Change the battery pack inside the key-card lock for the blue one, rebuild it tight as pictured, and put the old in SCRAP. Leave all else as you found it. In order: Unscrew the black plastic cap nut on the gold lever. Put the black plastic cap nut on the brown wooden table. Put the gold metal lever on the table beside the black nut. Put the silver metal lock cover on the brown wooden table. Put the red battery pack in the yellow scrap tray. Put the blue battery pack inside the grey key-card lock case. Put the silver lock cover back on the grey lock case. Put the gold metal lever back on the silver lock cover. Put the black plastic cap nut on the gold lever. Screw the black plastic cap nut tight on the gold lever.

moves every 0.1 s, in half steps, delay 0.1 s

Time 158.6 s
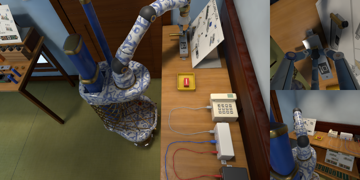C557 R555753531500600500551500414022t500482646i517509646m484510645e496669479

R500498500500582500500t500518491i478488487m519487488
R500498500500606500500i477489487
R502498499500618500500t500519490i476489485m520486487
R502496499500618500500
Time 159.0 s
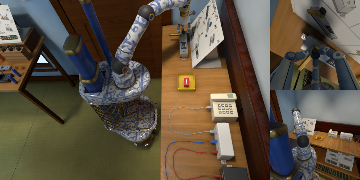C557 R555753531500600500472500404022t500482646i518506645m486512645e494669482

R499496498500598500500i475491486m519484487
R499496498500570500500
R499496498500538500500i473496487m516480488
hold
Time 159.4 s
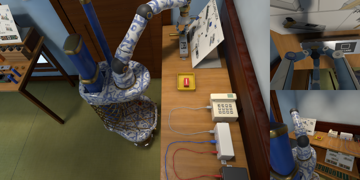C557 R555753531500600500434500425022t500482646i519504645m487514645e492670485

Ri473498486m515478487
hold
Rt500515493i480495490m514485490
Rt500505498i493499498m504494498
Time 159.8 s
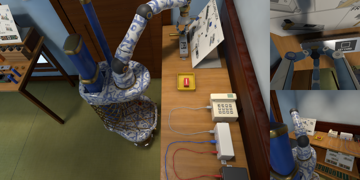C557 R555753531500600500434500425022t500482646i519505645m487513645e492670485

Rt500499500i501500500m500501500
Rt500499500i501501500m499501500
Rt500499500i501501500m498501500
Rt500499499i501502499
R500496500t500495499i504504500m495502500
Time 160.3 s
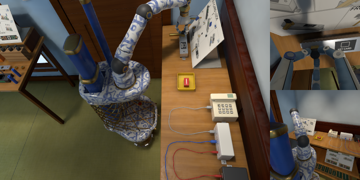C557 R555752531500600500434500425028t500478646i521506646m485515646e492669485

R500482500t500487499i508509500m489503500
R499466498t500483500i512512501m484505501
R498446497t500482501i514513501m481507501
R495434496500498500500t500485501i514511501m483507501
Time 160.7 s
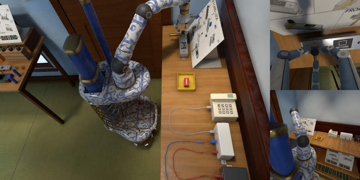C557 R555744531500600500434500425062t500459647i534519647m468520647e491668484

R486430490500490500500t500490500i510507500m488505500
R475434481500480500500
R457442468500468500500
R447454461500460500500
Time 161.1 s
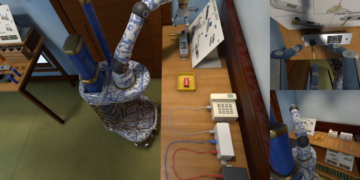C557 R548731526500600501449501414080t500452646i542523647m459524647e485659478

R448464462498460501500
R457472468498466501500
R468480478498474501500
R477486484498482501500
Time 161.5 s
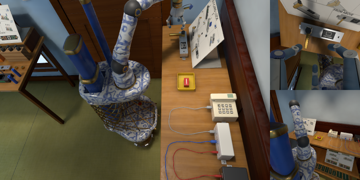C557 R540726520501600501468501405080t500452646i542524647m459524647e477651470

R490492492
hold
R500500500
hold
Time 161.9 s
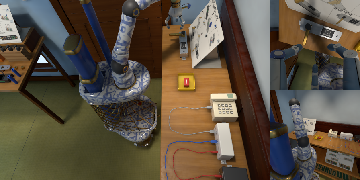C557 R539725519500600500472500404080t500452646i542524647m459524647e476650469

hold
hold
hold
hold
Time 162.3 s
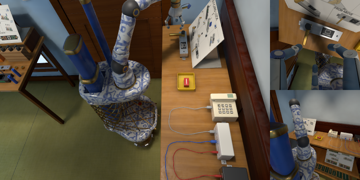C557 R539725519500600500472500404080t500452646i542524647m459524647e476650469

hold
hold
hold
hold
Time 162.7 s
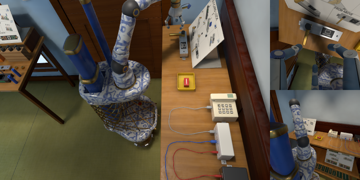C557 R539725519500600500472500404080t500452646i542524647m459524647e476650469

done
